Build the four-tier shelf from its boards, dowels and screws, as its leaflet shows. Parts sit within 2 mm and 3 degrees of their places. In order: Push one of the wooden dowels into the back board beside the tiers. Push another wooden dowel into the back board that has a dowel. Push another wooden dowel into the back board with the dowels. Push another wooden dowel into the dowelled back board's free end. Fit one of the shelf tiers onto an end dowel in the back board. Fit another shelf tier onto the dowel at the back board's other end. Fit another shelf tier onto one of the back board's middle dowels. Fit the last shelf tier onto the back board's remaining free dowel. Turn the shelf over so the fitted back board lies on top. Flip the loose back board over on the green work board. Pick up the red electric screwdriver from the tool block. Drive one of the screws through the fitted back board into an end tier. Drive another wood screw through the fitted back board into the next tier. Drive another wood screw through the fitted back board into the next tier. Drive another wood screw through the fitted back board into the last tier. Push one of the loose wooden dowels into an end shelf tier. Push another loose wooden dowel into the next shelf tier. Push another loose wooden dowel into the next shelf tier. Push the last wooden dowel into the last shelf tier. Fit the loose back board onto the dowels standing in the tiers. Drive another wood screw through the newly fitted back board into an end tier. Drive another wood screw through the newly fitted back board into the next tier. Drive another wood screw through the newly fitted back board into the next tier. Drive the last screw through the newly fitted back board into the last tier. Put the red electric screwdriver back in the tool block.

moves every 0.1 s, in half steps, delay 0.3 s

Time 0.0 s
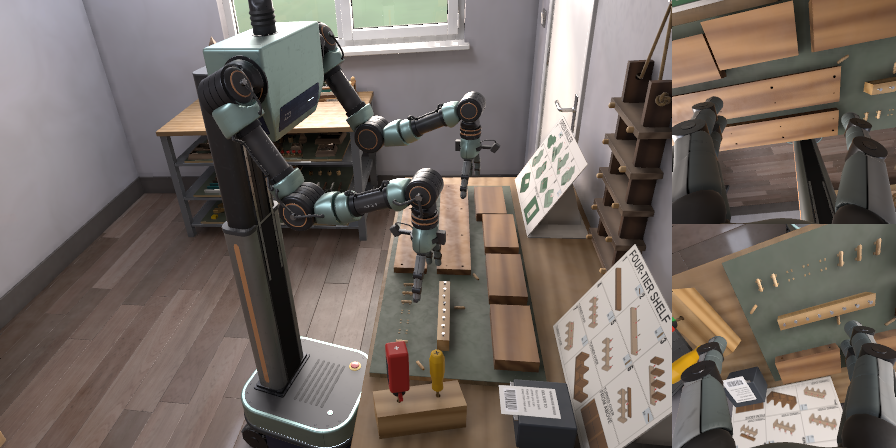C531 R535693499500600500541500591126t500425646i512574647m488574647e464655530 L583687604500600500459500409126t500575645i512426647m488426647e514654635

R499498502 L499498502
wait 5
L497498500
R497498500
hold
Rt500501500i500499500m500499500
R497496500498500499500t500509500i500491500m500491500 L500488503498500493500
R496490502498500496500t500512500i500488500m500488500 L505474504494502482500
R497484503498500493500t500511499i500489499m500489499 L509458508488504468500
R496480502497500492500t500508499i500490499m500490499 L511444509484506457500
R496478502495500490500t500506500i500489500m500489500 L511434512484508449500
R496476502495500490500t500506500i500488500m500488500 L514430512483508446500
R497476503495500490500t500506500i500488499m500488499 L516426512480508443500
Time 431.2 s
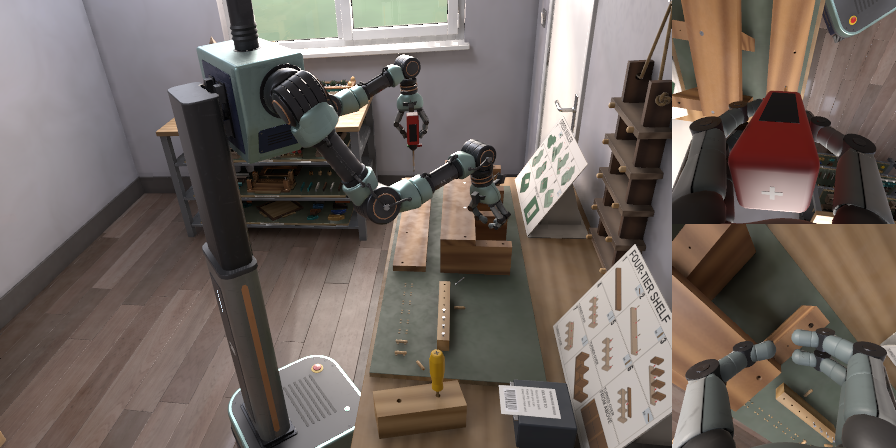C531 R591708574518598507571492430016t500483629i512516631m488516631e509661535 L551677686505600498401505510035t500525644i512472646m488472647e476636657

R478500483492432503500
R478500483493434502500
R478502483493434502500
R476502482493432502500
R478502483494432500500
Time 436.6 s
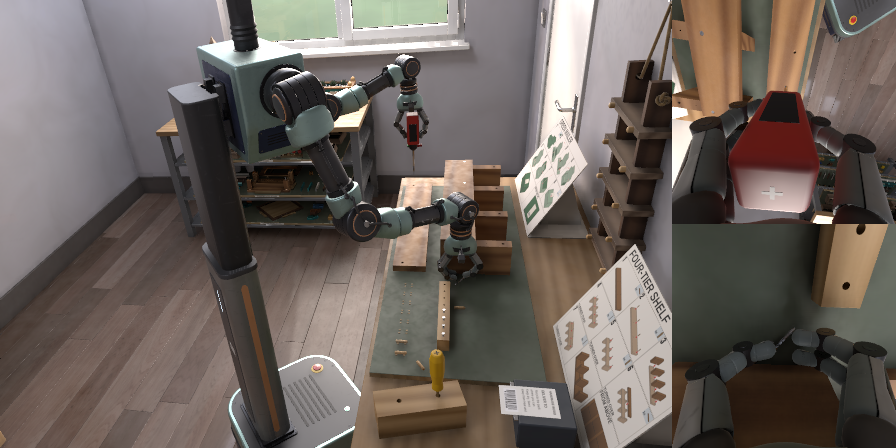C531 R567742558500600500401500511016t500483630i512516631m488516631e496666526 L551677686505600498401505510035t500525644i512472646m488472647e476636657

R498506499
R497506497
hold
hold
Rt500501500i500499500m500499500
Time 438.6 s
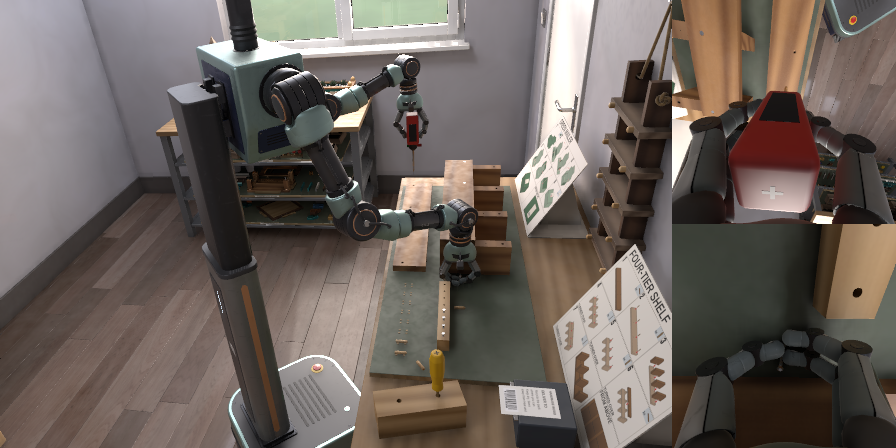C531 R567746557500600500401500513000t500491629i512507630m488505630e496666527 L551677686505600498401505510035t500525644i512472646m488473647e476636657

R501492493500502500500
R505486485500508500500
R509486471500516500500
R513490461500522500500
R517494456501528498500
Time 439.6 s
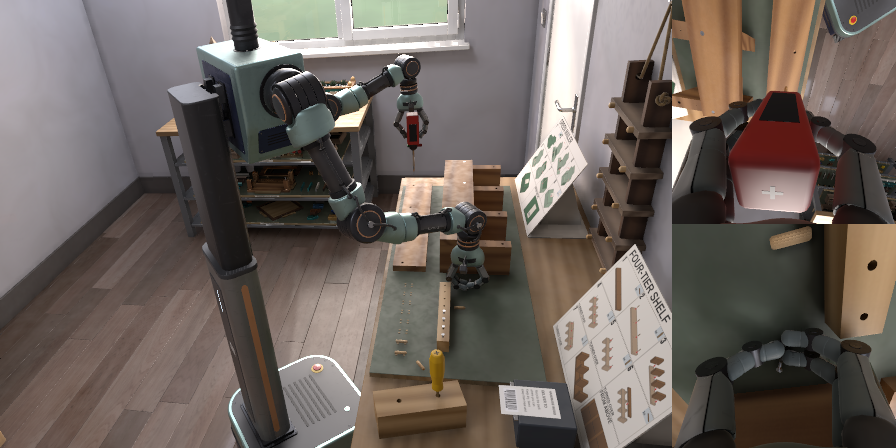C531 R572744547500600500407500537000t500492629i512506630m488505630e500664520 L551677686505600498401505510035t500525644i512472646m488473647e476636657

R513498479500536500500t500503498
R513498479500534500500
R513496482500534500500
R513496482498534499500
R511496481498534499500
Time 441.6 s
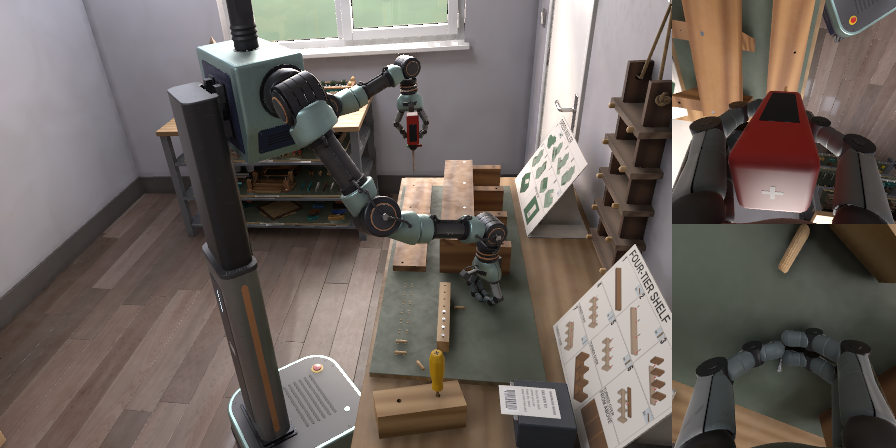C531 R581746536500600500454500589000t500492629i512506630m488505630e508660518 L551677686505600498401505510035t500525644i512472646m488473647e476636657

Rt500491502i500510501m500511501
Rt500490502
Rt500491501i500507501
Rt500493500i500503500m500503500
Ri500501500m500501500
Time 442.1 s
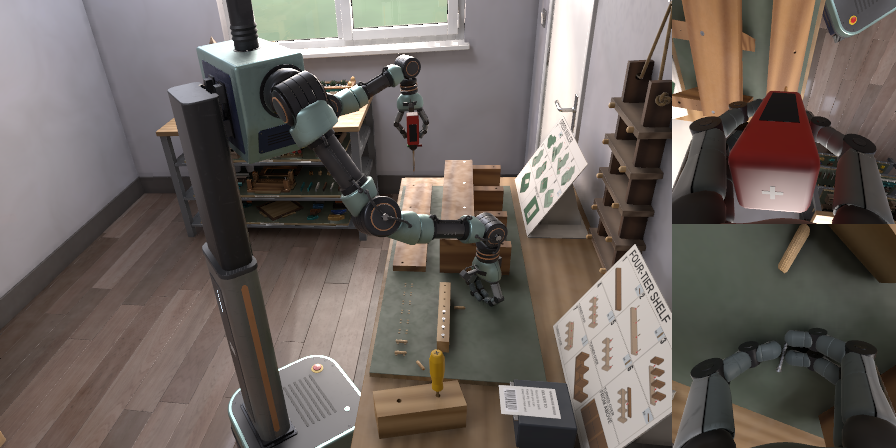C531 R581746536500600500454500589010t500486629i512512630m488512630e508660518 L551677686505600498401505510035t500525644i512472646m488473647e476636657

Rt500498501
hold
Rt500503500i500499500m500499500
R497494500t500506499i500498499m500498499
R497486500t500508497i500496498m500496498
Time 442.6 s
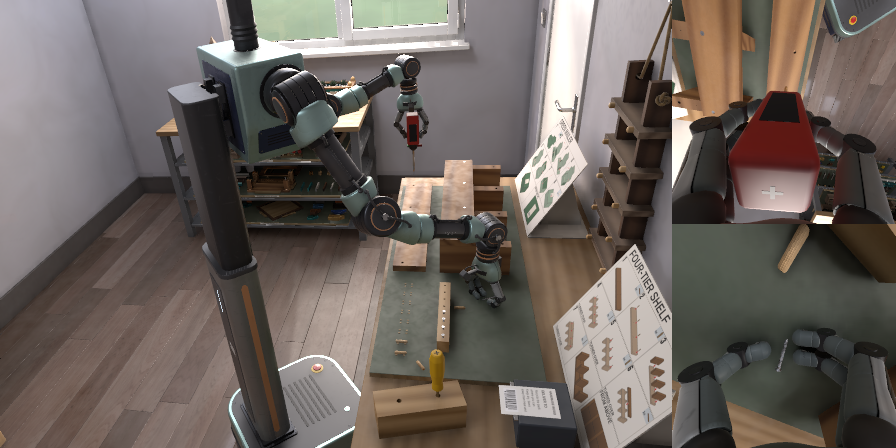C531 R581746536500600500454500589021t500478629i512516630m488516630e508660518 L551677686505600498401505510035t500525644i512472646m488473647e476636657

R498476499t500506498
R498468499t500499501i500502501m500501501
R497464500i500503502
R497470500
R497484500t500499501
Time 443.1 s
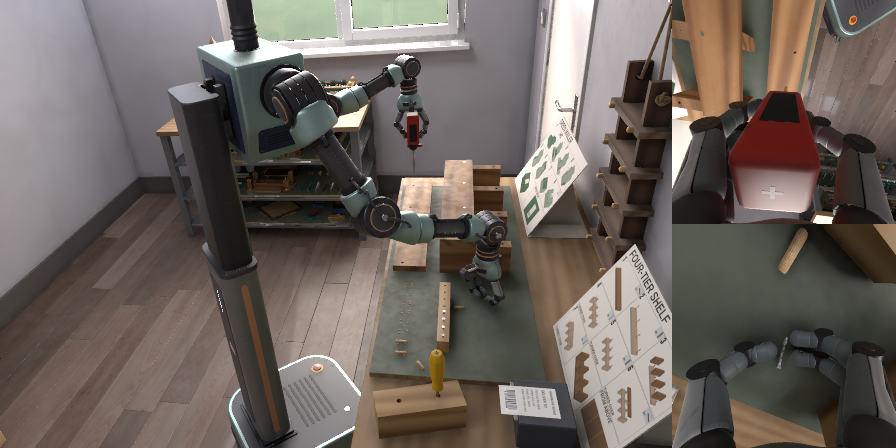C531 R581743536500600500454500589010t500486627i512513629m488513629e507660516 L551677686505600498401505510035t500525644i512472646m488473647e476636657

hold
hold
R499482502501508498500
R499470502501518498500
R500474500500534500500
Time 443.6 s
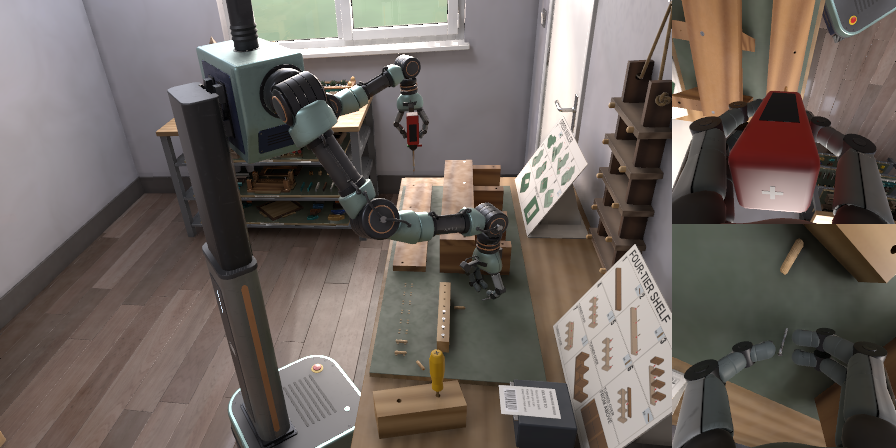C531 R581739536500600500454500589016t500483629i512516631m488515630e507659514 L551677686505600498401505510035t500525644i512472646m488473647e476636657

R500490500500548500500
R502496501500558500500
R502496501500562500500
R502496501500562500500
R502496501500564500500
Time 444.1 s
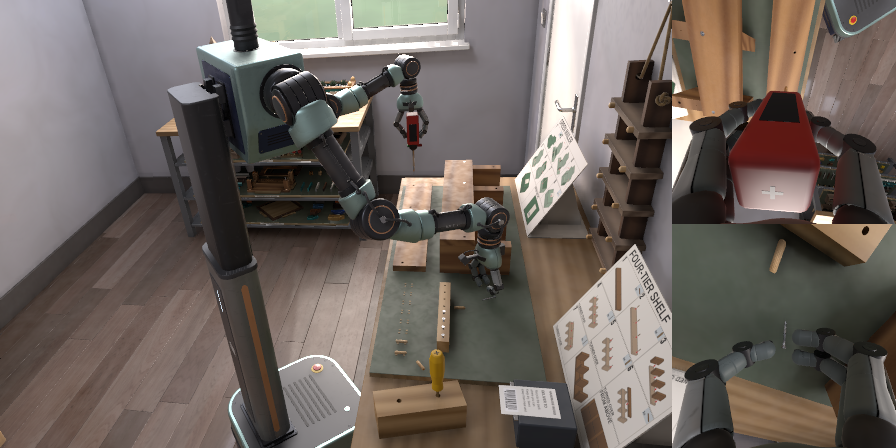C531 R581735536500600501480500598016t500483630i512516631m488515630e507659513 L551677686505600498401505510035t500525644i512472646m488473647e476636657

R503496503500562500500
R503496503500564500500
R502498501500562500500
R502498501500562500500
R502496501500564500500
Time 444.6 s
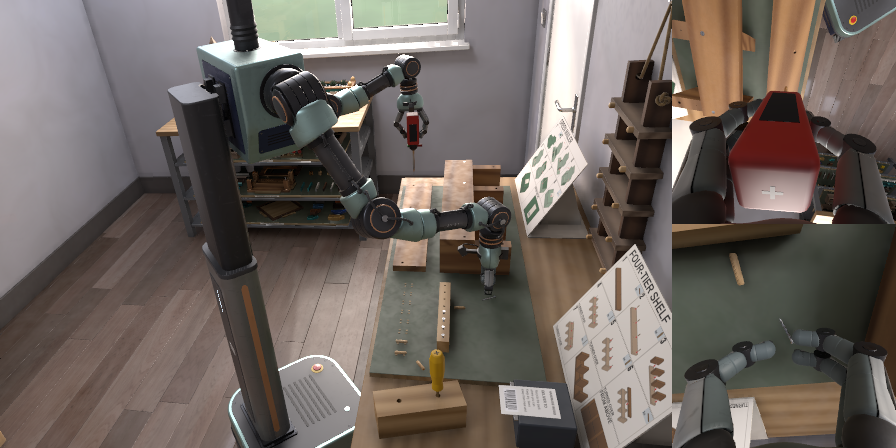C531 R583735536500600500535500594016t500483630i512516631m488515630e508659514 L551677686505600498401505510035t500525644i512472646m488473647e476636657

R502494501500564500500
R502496501500562500500
R502496501498562499500
R502496501498564499500
R502496501500562500500
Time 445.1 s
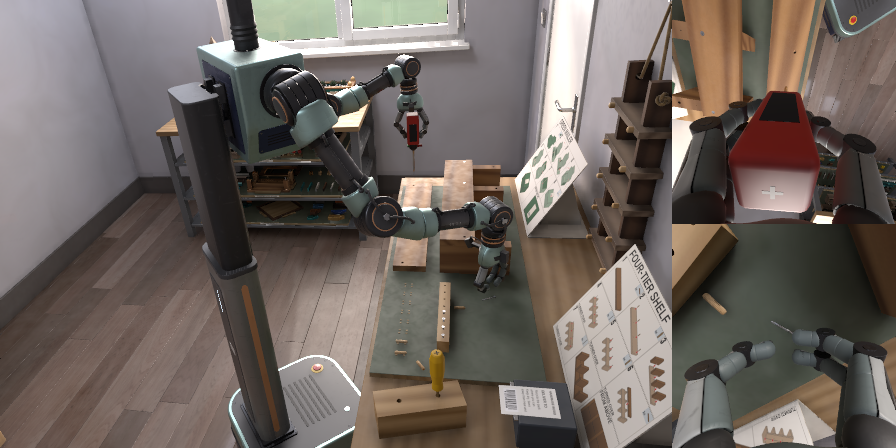C531 R584735537500600500579500561016t500483630i512516631m488515630e509658515 L551677686505600498401505510035t500525644i512472646m488473647e476636657

R502496501500562500500
R502496501501562498500
R502496501501564498500
R503496500500564500500
R502496501500562500500
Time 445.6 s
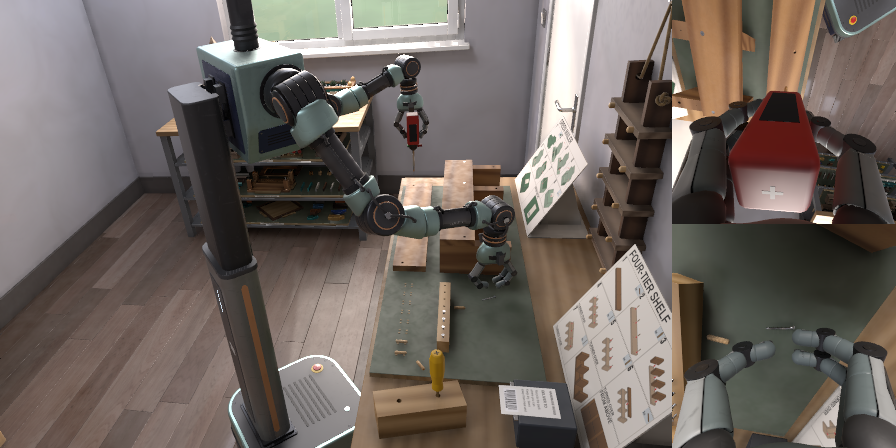C531 R585734537500600500600500509016t500483630i512516631m488515630e510658516 L551677686505600498401505510035t500525644i512472646m488473647e476636657

R502498501500562500500
R502498501500554500500
R502500501500544500500
R499512502500530500500
R497522500500516500500
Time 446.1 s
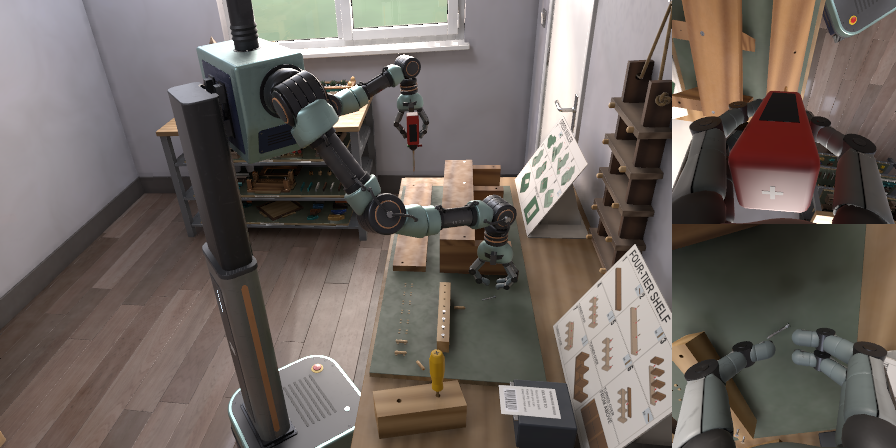C531 R586734537500600500589500455016t500483630i512516631m488515630e511657517 L551677686505600498401505510035t500525644i512472646m488473647e476636657

R497516500
Li500528492m500529489
hold
hold
hold
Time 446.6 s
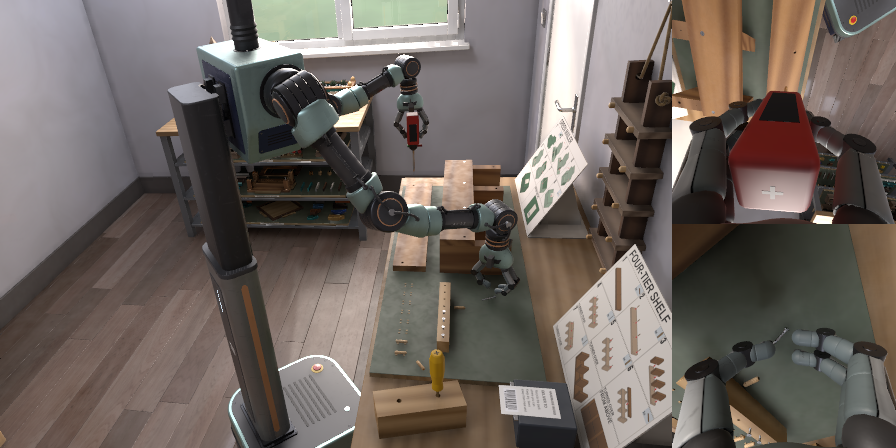C531 R587738537500600500579500439016t500483630i512516631m488515630e512657519 L551677686505600498401505510035t500525644i512472646m488473647e476636657

hold
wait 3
R499502502
R497510503
R499516504498498499500
R499518504498496499500
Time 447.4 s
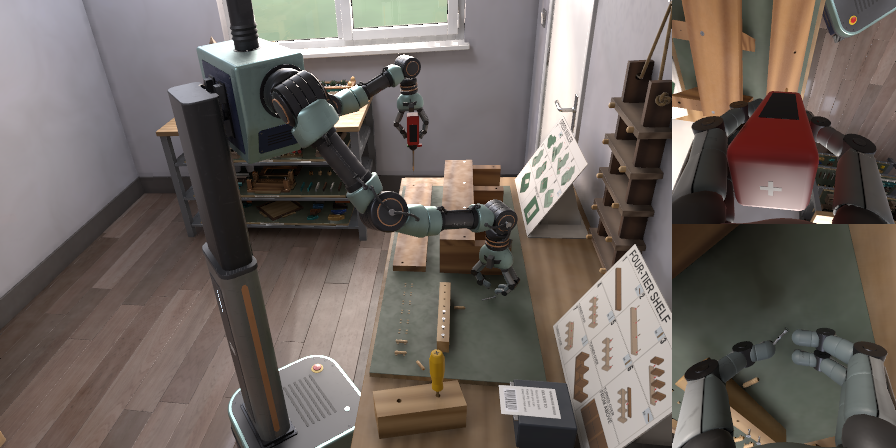C531 R587738537500600500579500439016t500483630i512516631m488515630e512657519 L551677686505600498401505510035t500525644i512472647m488473647e476636657

R499518504501496498500
R499516504
R499514502500498500500 Li500528490
R497510500
R497508500
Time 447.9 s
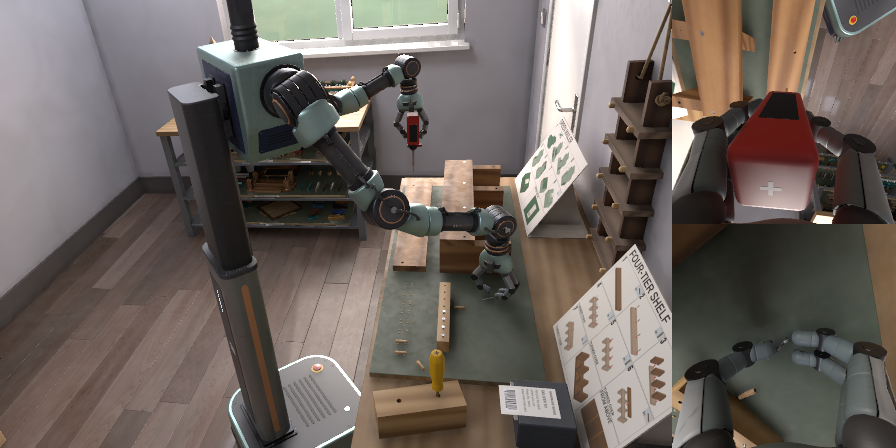C531 R587744538500600500581500441016t500483630i512516631m488515630e514657522 L551677686505600498401505510035t500525644i512472647m488473647e476636657

hold
R497500500
hold
hold
hold
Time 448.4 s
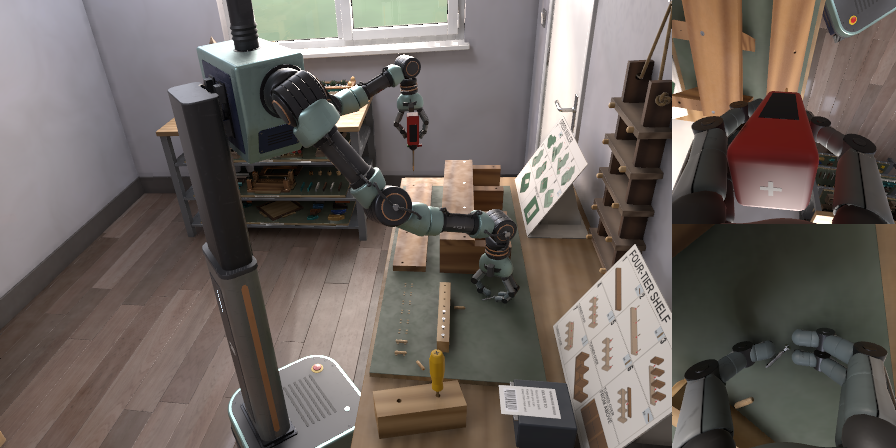C531 R588746539500600500581500441016t500483630i512516631m488515630e515656524 L551677686505600498401505510035t500525644i512472647m488473647e476636657

hold
Rt500506500i500495500m500495500
hold
Ri500495500m500495500
Rt500504500i500495500m500495500
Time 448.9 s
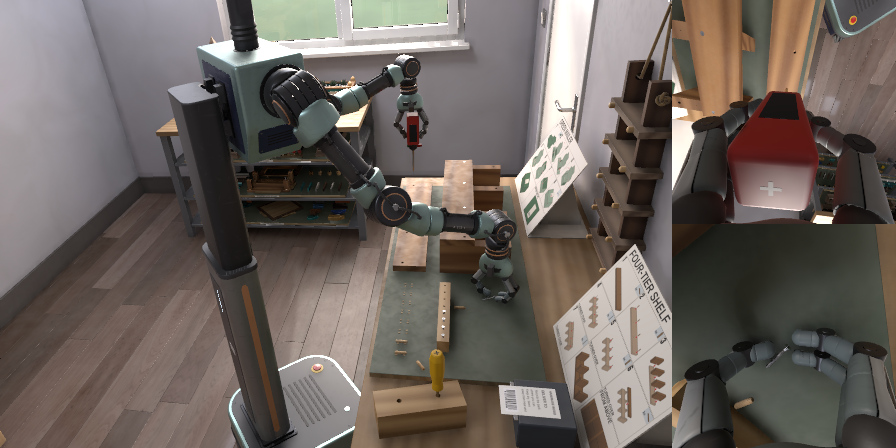C531 R588746539500600500581500441014t500484629i512515631m488515630e515656524 L551677686505600498401505510035t500525644i512472647m488473647e476636657

Ri500495500m500495500
Rt500503500i500495500m500495500
Rt500504500i500495500m500496500
Rt500504500i500496500
Rt500500499i500499499
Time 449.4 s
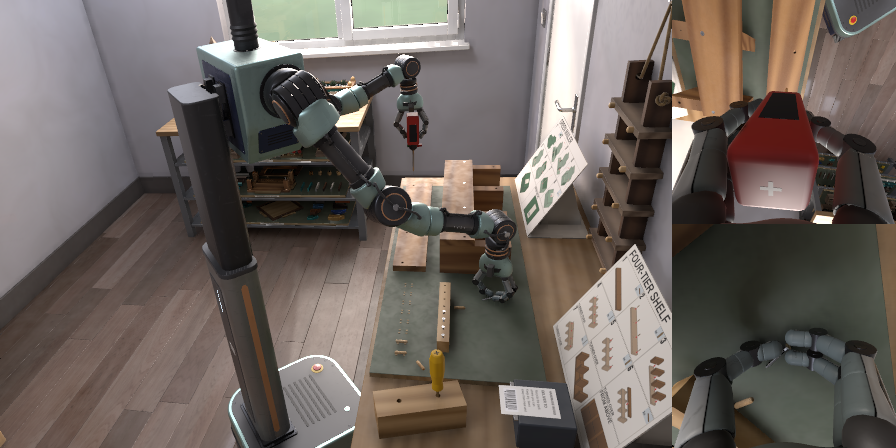C531 R587746538500600500581500441000t500490630i512508631m488507630e515657524 L551677686505600498401505510035t500525644i512472647m488473647e476636657

Rt500502498i500498498m500497498
Ri500499499
Ri500498500m500497499
Ri500499500
hold
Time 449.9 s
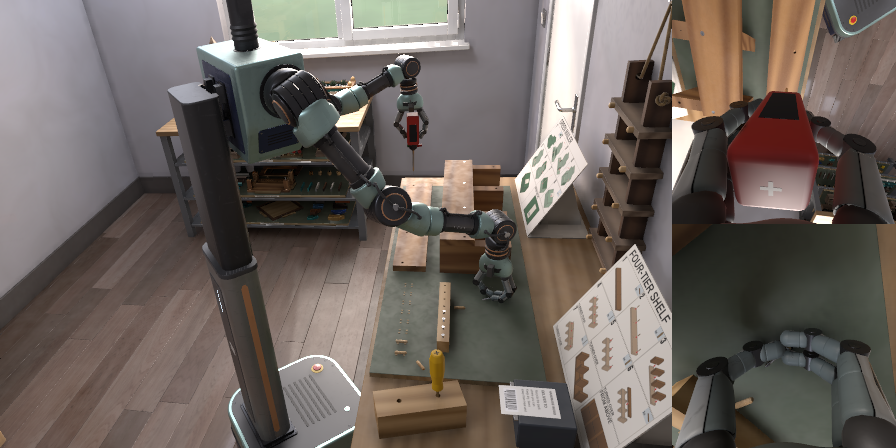C531 R588746538500600500581500441000t500493629i512504629m488505630e515657524 L551677686505600498401505510035t500525644i512472647m488473647e476636657

hold
R497490500
R497482500
R497476500
R497476500
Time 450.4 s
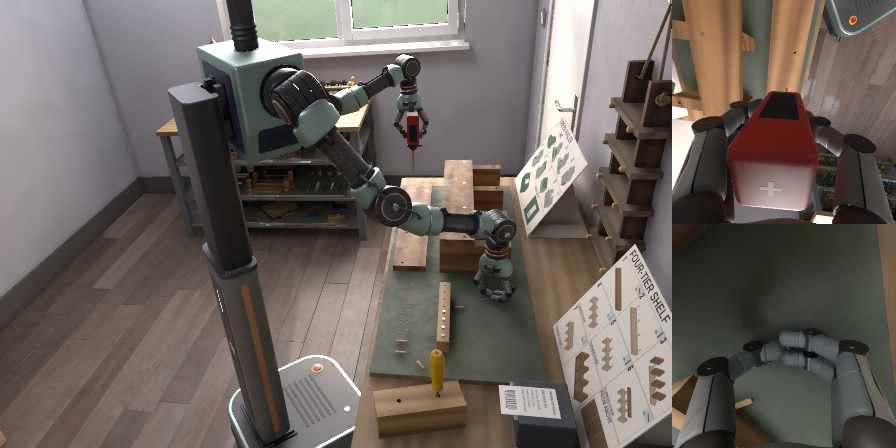C531 R587746538500600500581500441000t500493629i512504630m488504630e515657524 L551677686505600498401505510035t500525644i512472647m488473647e476636657

R497476500
R496478499
R497478500
R497478500
hold
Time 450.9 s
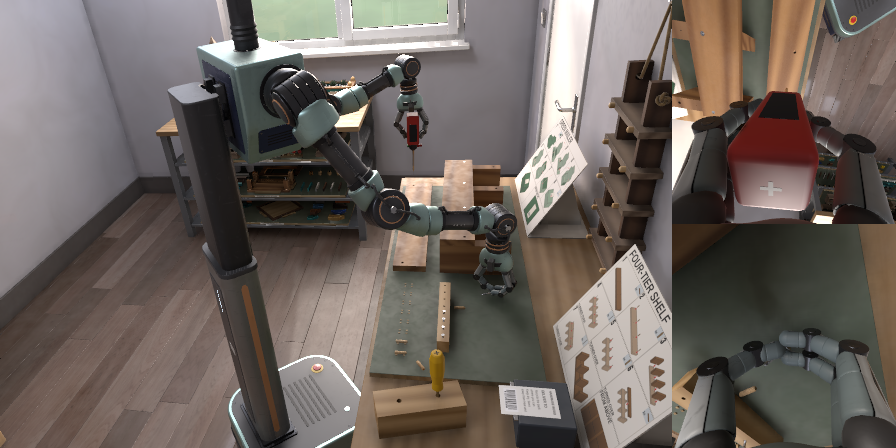C531 R587740538500600500581500441000t500493629i512504630m488504630e513657521 L551677686505600498401505510035t500525644i512472647m488473647e476636657

hold
Li500529489
R497496500
hold
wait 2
R496476505500500494500
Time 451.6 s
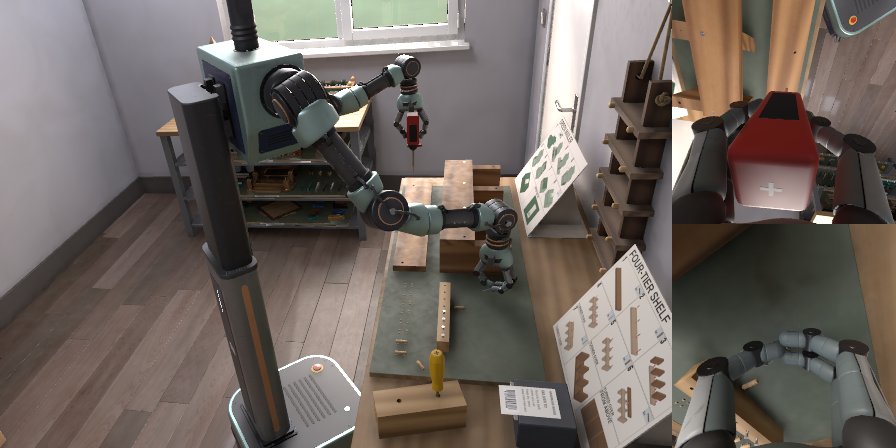C531 R587738539500600500581500441000t500493629i512504630m488504630e513657520 L551677686505600498401505510035t500525644i512472647m488473647e476636657

R495458512498498490500
R489454525497496479500
R486458538496494470500
R481460547497492463500m500497498
R481458547498492459500
R478456544501492459500
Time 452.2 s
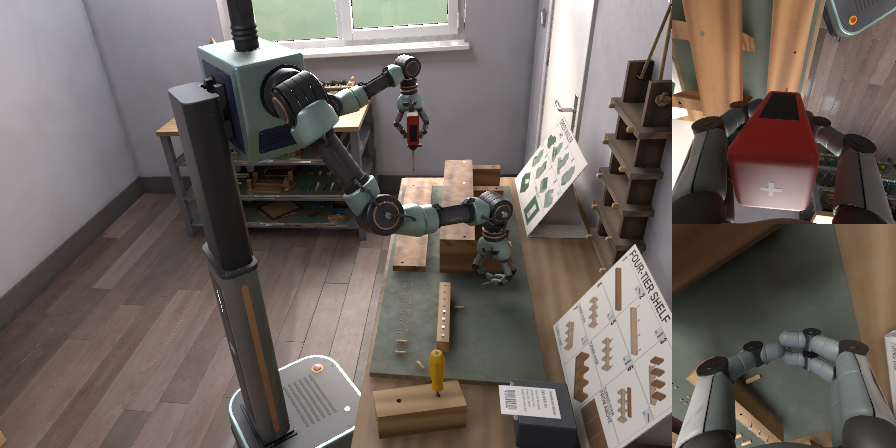C531 R587731542510599498582491443000t500493629i512504630m488504630e504661516 L551677686505600498401505510035t500525644i512472647m488473647e476636657

R480452541503492460500
R480450535504490461500
R478448534509490463500
R477448533511488462500
R477452536514488462500
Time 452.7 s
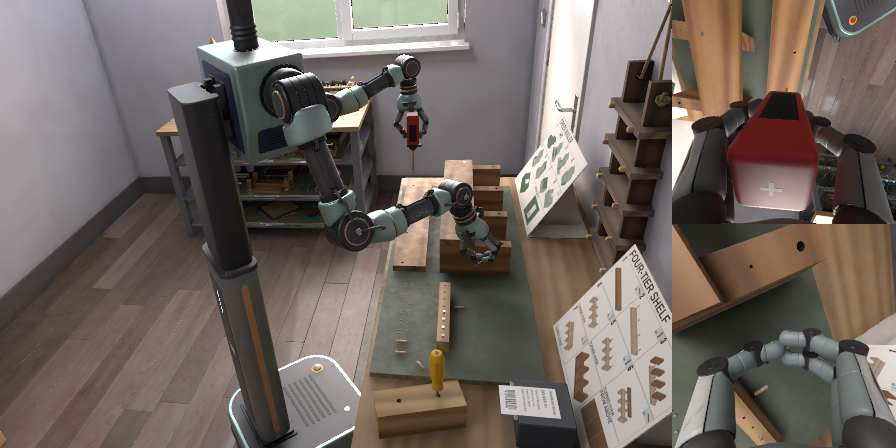C531 R583720553544590500577462449000t500493629i512504630m488504630e486667514 L551677686505600498401505510035t500525644i512472647m488473647e476636657

R477456539514488462500
R480462541514488462500
R482466545514486462500
R482470551516486463500
R484476549513490466500
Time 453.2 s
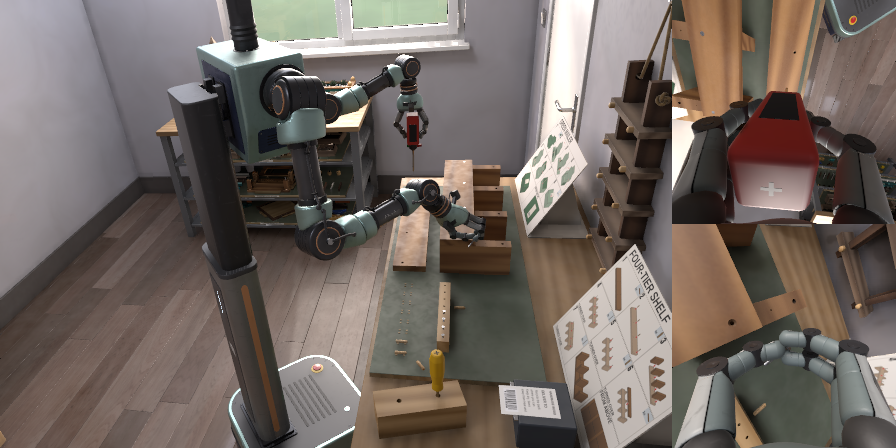C531 R579707563571569515566443451000t500493629i512504630m488504630e468668512 L551677686505600498401505510035t500525644i512472647m488473647e476636657

R486486544511492472500
R489508528506494484500 Lm500528490
R495526512504496493500
R499522502
hold
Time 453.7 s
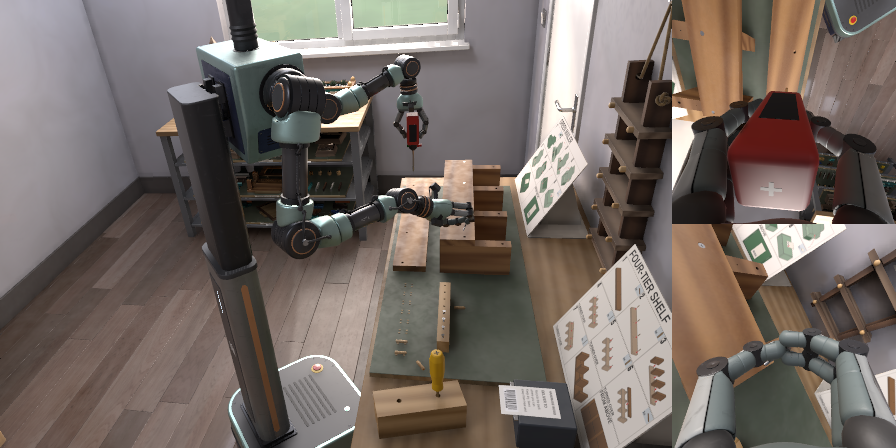C531 R576701575585545528553431450000t500493629i512504630m488504630e457668519 L551677686505600498401505510035t500525644i512472647m488473647e476636657

hold
hold
R497498500
hold
hold
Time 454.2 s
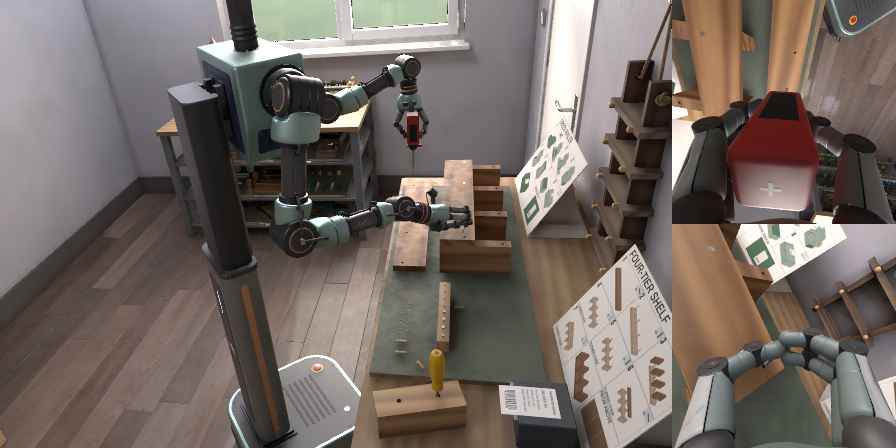C531 R576705576585543529552431450000t500493629i512504630m488504630e457668520 L551677686505600498401505510035t500525644i512472647m488473647e476636657

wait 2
R501500496499500502500
R504502495497500503500
R505506497497500503500
R504506495
R503506497
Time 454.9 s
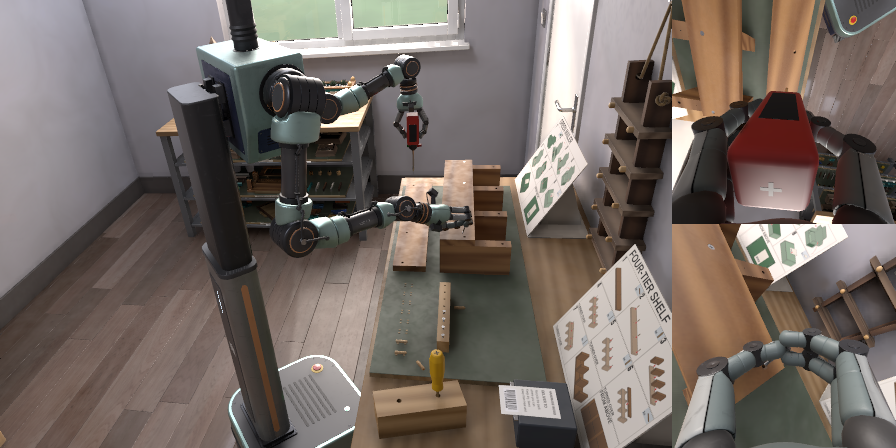C531 R576705576585544529553431451000t500493629i512504630m488504630e458669519 L551677686505600498401505510035t500525644i512472647m488473647e476636657

R500504497
R498500499
hold
hold
hold
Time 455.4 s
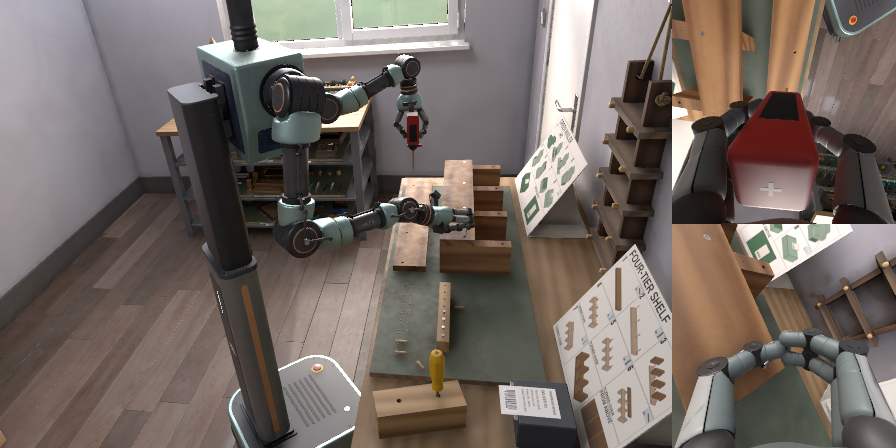C531 R578707575584545529554431451000t500493629i512504630m488504630e459669519 L551677686505600498401505510035t500525644i512472647m488473647e476636657

hold
R498500499
R498502499
R498502499
R498500499
R498500499
R496502499
R496502499
